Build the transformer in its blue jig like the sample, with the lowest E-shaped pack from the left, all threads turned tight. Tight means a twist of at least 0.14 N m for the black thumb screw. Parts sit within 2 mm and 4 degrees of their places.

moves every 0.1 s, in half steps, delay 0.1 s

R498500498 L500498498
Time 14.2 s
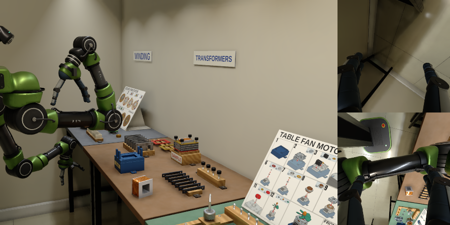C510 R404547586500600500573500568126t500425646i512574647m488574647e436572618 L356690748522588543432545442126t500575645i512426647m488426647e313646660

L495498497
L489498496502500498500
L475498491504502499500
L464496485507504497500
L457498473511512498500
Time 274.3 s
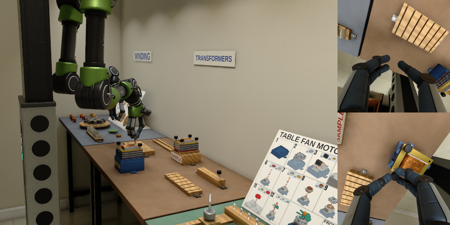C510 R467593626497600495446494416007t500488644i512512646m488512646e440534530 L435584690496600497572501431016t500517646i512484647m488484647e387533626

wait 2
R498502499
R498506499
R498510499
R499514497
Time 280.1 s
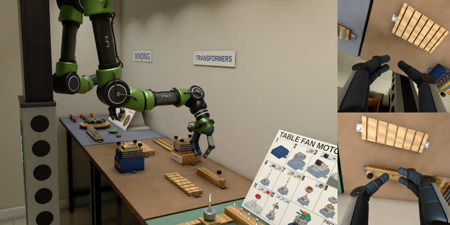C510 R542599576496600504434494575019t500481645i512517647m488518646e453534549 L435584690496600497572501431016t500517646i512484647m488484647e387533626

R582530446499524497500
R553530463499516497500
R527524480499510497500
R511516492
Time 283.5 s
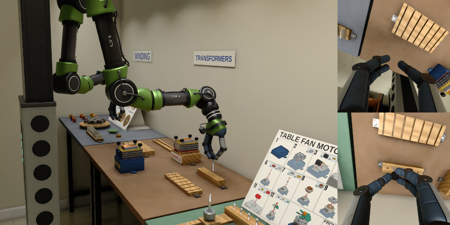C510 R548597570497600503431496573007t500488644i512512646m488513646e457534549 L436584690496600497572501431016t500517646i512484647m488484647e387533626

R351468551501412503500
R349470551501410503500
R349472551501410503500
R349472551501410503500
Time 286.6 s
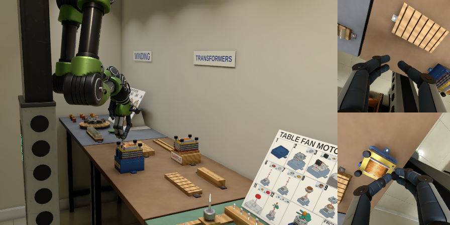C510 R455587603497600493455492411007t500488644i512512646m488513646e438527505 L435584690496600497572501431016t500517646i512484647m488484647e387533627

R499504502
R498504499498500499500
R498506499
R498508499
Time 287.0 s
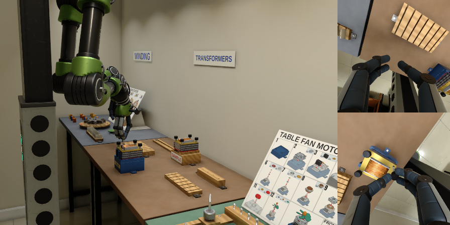C510 R455587603497600493455493411007t500487644i512511646m488512646e438527505 L435584690496600497572501431016t500517646i512484647m488484647e387533626

R500510500
R500510500501500498500
R500508500
R498506499
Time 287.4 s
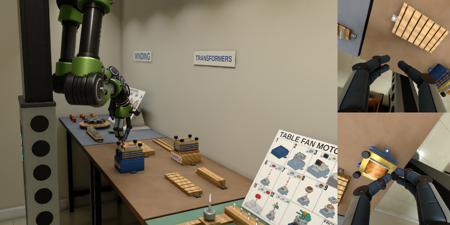C510 R456589603498600493455493411007t500487644i512511646m488512646e438527506 L435584690496600497572501431016t500517646i512484647m488484647e387533626

hold
hold
hold
R500502500
R500504500
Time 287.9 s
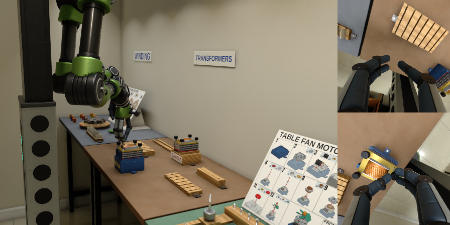C510 R455590603498600493455493411007t500487644i512511646m488512646e439527506 L435584690496600497572501431016t500517646i512484647m488484647e387533626

R498508499
R498510499
R498512499
R499512502
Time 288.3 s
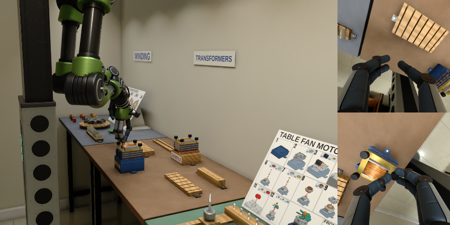C510 R455591603498600493455493411007t500487644i512511646m488512646e439527506 L435584690496600497572501431016t500517646i512484647m488484647e387533626

R499510502
R497508501
R498504499
hold
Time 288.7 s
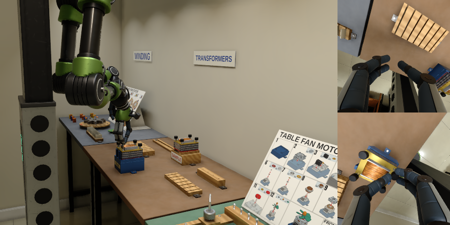C510 R455593603498600493455493411007t500487644i512511646m488512646e439527506 L435584690496600497572501431016t500517646i512484647m488484647e387533626

hold
R500502500
R500506500
R498510499
R498514499
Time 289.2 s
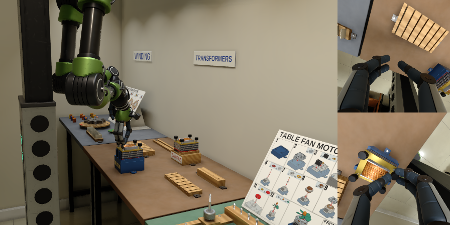C510 R455593603498600493455493411007t500487644i512511646m488512646e439527506 L435584690496600497572501431016t500517646i512484647m488484647e387533626

R498514499
R500516500
R500514500
R500512500
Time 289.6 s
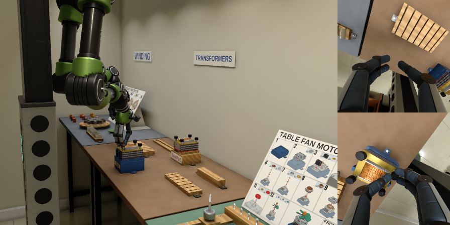C510 R455596603498600493455493411007t500487644i512511646m488512646e439527506 L435584690496600497572501431016t500517646i512484647m488484647e387533626

R498508499
R498504499500502500500
R500502500500516500500
R500502500500534500500
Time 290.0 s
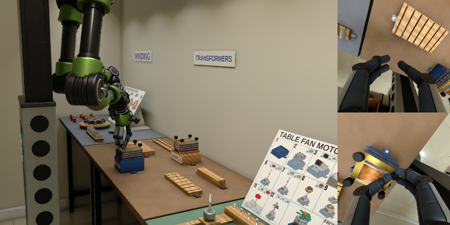C510 R455597603498600493455493411007t500488644i512511646m488512646e439527506 L435584690496600497572501431016t500517646i512484647m488484647e387533626

R500502500500562500500
R501502498500588500500
R501502498500614500500
R502502496500630500500
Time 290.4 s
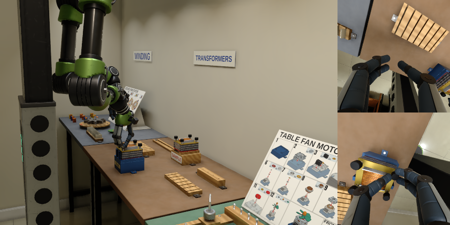C510 R455597603496600494431492428007t500488644i512511646m488512646e441528508 L435584690496600497572501431016t500517646i512484647m488484647e387533626

R502502496499638497500
R502502496499640497500
R499500497499634497500
R499500497498622499500
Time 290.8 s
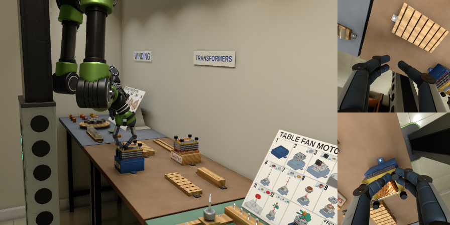C510 R456597602492600499401492494007t500488644i512511646m488512646e443531516 L435584690496600497572501431016t500517646i512484647m488484647e387533626

R499500497498598499500
R499500497498572499500t500507498i500492497m500493497
Rt500502499i500497499m500498499
R500502500498516499500t500499500i500501500m500501500
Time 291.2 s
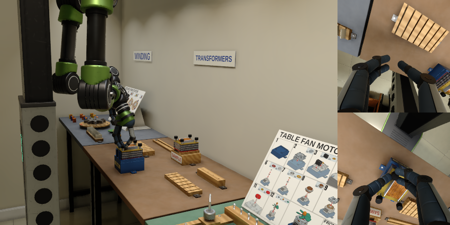C510 R456597602493600503415492551007t500487644i512511646m488512646e443533523 L435584690496600497572501431016t500517646i512484647m488484647e387533626

R500502500500502500500t500498500i500502500m500502500
Rt500497500i500503500m500503500
Ri500503500m500503500
Rt500498500
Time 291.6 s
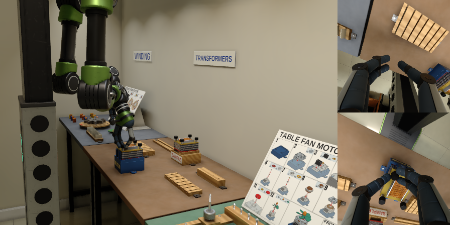C510 R456598602493600503418493557014t500484644i512515646m488516646e442533524 L435584690496600497572501431016t500517646i512484647m488484647e387533627

Rt500499500
hold
R500496500500496500500t500501500 L503500490
R500492500500490500500 L510500474500498500500
R500484500500474500500 L524502445500496500500
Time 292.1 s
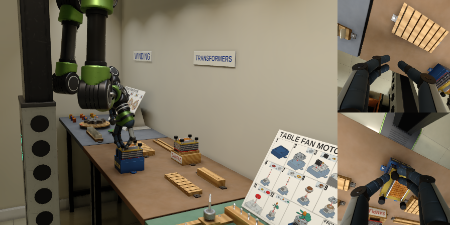C510 R456597602493600503417493556015t500483644i512516646m488516646e442533524 L436584689496600497572501431016t500517646i512484647m488484647e387533626

R498476499500456500500 L541506411500494500500
R498468499500432500500 L555508382500494500500
R500464500501410498500t500499500i500501500 L563508364501492498500
R499470502503390499500t500498501 L568508355501492498500
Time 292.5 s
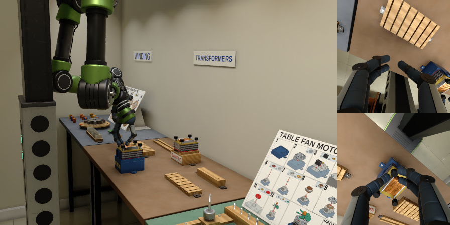C510 R456593602492600501405492531015t500484644i512516646m488516646e443532522 L443585675495600497574502433016t500517646i512484647m488484647e380531622

R499480502505378498500 L569510351499492497500
R497492501508372497500t500499501m500500501 L569510351499492497500
R497502501511370496500 L569510351497490496500
R497508501512374497500 L566512359497484496500
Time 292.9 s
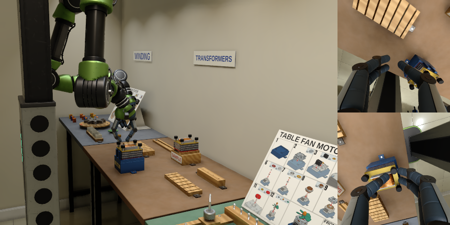C510 R455590602493600498407493463017t500482645i512517646m488517647e443530512 L454587651495600498577503437016t500517646i512484647m488484647e365529628

R497510501512380499500 L562514368497472496500
R499510502512400499500 L553516390499462497500
R501506503510426498500 L541520415499454497500
R501504503508454497500 L527520444497456496500
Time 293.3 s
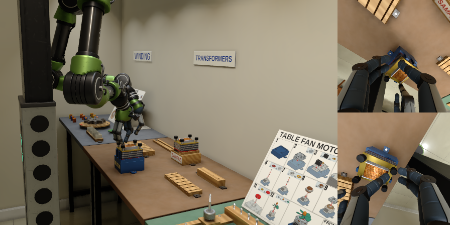C510 R455592603495600500453498412017t500482646i512517646m488516647e437525502 L465590629496600497588502453016t500517646i512484647m488484647e366530646

R501502503505476498500 L515516469497466496500
R500500500 L507510486499478497500
hold
hold
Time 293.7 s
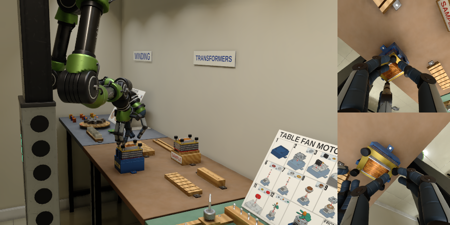C510 R455592603495600502463500407017t500482646i512517646m488516647e435525502 L467592625497600496594501467016t500517646i512484647m488484647e367530648

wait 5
L499500502
hold
hold
hold
R500504500 L499506502
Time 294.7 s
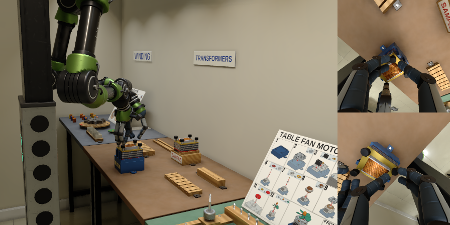C510 R455592603495600502463500407017t500482646i512517646m488516647e435525502 L467593625498600496595501468016t500517646i512484647m488484647e367530648

R500510500497498501500 L499510502
R498516499 L500516500
R498518499 L500518500
R498518499500500500500 L498518499
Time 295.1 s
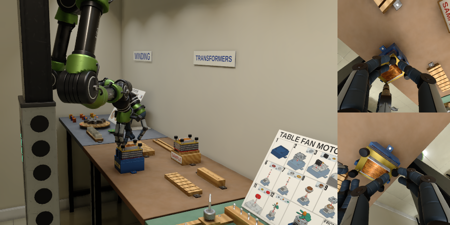C510 R455594603495600501463499407017t500482646i512517646m488516647e434525502 L467594625498600496595501468016t500517646i512484647m488484647e367530648

R500514500t500504500i500496500m500495500 L498514499t500495500i500504500m500504500
R500510500t500505500m500494500 L498510499i500505500m500505500
R500506500500504500500t500505500i500495500m500494500 L500506500500502500500t500494500i500505500m500505500
R500502500500516500500t500505500i500495500m500499499 L500504500500516500500t500499500i500505500m500500499
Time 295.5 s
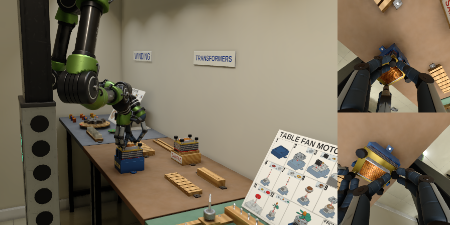C510 R455596603495600501463499407011t500486646i512514646m488514647e434525503 L467597625498600496595501468010t500514646i512487647m488486647e367530648

R500502500500534500500t500501500i500499500m500497499 L500502500499534502500t500497499i500501499m500502499
R499502497500560500500t500505498i500497499m500494498 L498502499499562502500t500493497i500504498m500506498
R499502497500584500500t500509496i500495498m500490497 L498500499500584500500t500491496i500505498m500507498
R501500498500608500500t500512494i500493497m500490496 L499500497498608499500t500490496i500506498
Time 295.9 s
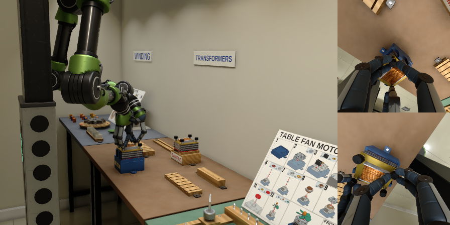C510 R455597602495600502438498421008t500486646i512512646m488512647e439526503 L467597625496600497582502442008t500513646i512489646m488487646e370531646

R501500498501626498500m500492497 L496500498498626499500t500489496m500507498
R501500498499636497500t500511495i500495498 L496500498498636499500t500488495i500506498
R499500497499640497500 L496500498498640499500
R499498497499636497500m500491497 L496500500499636502500
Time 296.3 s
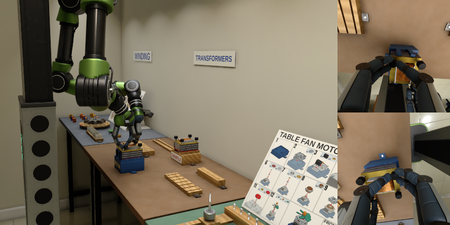C510 R456597602497600505404498474007t500487645i512511646m488512647e444528508 L467597625495600500531501405007t500513646i512490646m488488646e376533644

R499498497499628497500 L496500500499628502500m500507497
R498498499498606499500 L496500500499606502500
R498498499498578499500t500509497i500495498m500492497 L495500502499580502500t500490496i500504498m500506498
R498498499498536499500t500503499i500498499m500497499 L496500503501538503500t500496498i500502499m500503499
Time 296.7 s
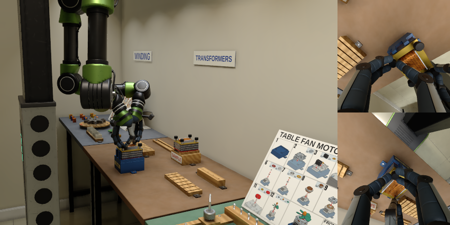C510 R456597602501600506409498542007t500488645i512512646m488512647e445532519 L466597624496600503464501407007t500513645i512490646m488488646e388535644

R500500500498494499500t500499500i500500499m500501500 L497500501501496503500t500501500i500499500m500499500
R499500502500450500500t500498500i500501500m500502500 L499500502502450501500t500502500i500498500m500498500
R499500502500416500500t500497500i500502500m500502500 L499500502500416500500t500503500i500497500m500497500
R499500502500390500500t500497500i500502500m500502500 L499500502500388500500i500497500m500497500
